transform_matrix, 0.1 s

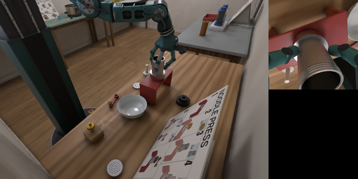R 576 178 171, -20 -14 -97, -79 -56 24, 57, tips 0 -36 152, 33 19 153, -32 19 153. Base. Camera 766 -405 526, -38 67 -64, 88 46 -5
matrix: 0.576 -0.793 -0.198 0.576 -0.818 -0.559 -0.138 0.178 -0.002 0.241 -0.970 0.171; gripper: 0.057; thumb: 0.000 -0.036 0.152; index: 0.033 0.019 0.153; middle: -0.032 0.019 0.153
base: 0.000 0.000 0.000

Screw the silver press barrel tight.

matrix: 0.790 -0.595 -0.149 0.574 -0.614 -0.766 -0.189 0.178 -0.002 0.241 -0.970 0.171; gripper: 0.069; thumb: 0.000 -0.044 0.152; index: 0.039 0.022 0.153; middle: -0.039 0.023 0.153
